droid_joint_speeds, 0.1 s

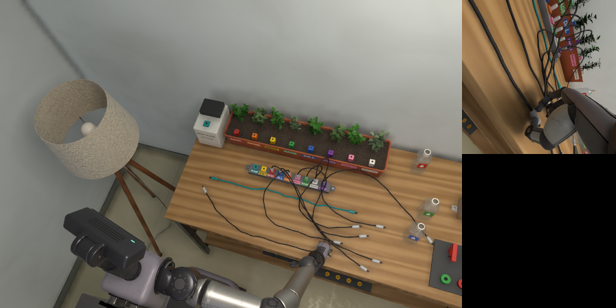R joints 100 93 38 83 42 12 -150, 385 -562 808, 0 -36 -93, 100 1 0, 6, tips 15 26 91, 17 50 92, 6 38 53, -8 37 47. Torso joints 821. Base. Camera 11 -541 2460, 37 28 -89, 34 -93 -15

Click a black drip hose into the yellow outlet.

[0.03, 0.57, 0.82, 0.66, 0.55, 0.82, -0.98, 0.82, -0.011, -0.037, 0.009, -0.010, 0.057, -0.001, 0.000, -0.003, 0.035, 0.000, -0.021, 0.040, 0.000, 0.000, 0.000, 0.00]
